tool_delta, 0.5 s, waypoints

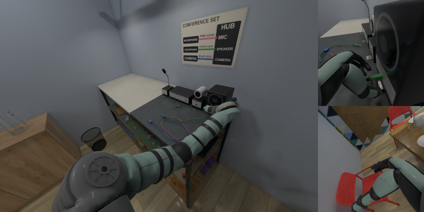R 304 47 -360, 88 29 38, 26 39 -88, 81, tips 13 -10 103, 18 89 104, 3 90 105. L 267 459 533, 41 77 49, 76 0 -65, 14, tips 14 -21 90, 14 -58 92, 5 -36 61. Base. Head 49 27. Camera 501, -9 56 82, 99 15 0

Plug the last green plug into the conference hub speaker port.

R500500499 L477469407475521525499t500500500i500500500m500500502 B500500500 E499500
